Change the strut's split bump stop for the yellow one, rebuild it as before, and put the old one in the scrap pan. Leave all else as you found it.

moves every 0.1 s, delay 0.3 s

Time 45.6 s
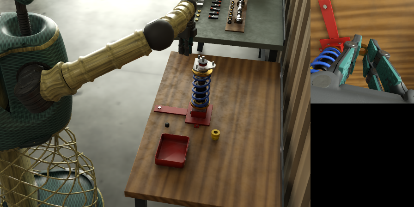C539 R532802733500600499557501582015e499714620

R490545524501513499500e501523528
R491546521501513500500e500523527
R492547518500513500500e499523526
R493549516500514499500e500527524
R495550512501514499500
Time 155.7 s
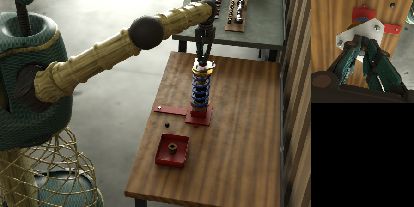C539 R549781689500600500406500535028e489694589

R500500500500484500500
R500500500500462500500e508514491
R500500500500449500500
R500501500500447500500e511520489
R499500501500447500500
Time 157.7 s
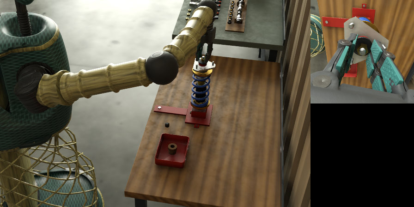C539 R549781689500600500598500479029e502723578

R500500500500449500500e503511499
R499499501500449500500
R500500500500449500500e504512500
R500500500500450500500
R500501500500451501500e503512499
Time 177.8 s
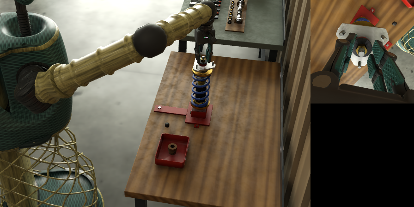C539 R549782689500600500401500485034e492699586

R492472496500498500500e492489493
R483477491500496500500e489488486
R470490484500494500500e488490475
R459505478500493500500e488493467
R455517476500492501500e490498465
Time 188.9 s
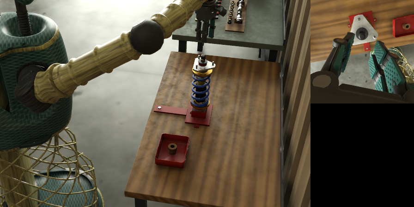C539 R549753689500600500436500423040e490695585

done
